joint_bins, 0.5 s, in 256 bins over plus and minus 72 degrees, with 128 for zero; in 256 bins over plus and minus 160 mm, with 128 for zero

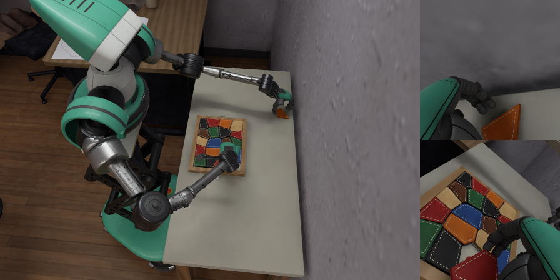R joints 67 48 -87 101 106 -46 -53, 409 -48 73, -2 12 -99, 0 99 12, 48, tips 15 14 124, 24 77 125, 7 77 125, -10 42 58, -22 42 52. L joints 48 21 -34 56 11 -64 49, 660 289 32, 1 -1 -100, -87 -49 0, 56, tips 15 -11 124, 24 -82 126, 7 -83 125, -10 -40 66, -22 -39 60. Torso joints 349. Base. Camera 422 -808 1196, -6 60 -79, 100 9 0

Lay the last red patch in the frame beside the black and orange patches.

129 93 130 84 146 80 67 87 128 128 128 128 128 128 128 128 128 128 128 128 128 128 128 128 128 128 128 128 128 128 151 128 128 128 128 128 128 128 128 128 128 128 128 128 128 128 128 128 128 128
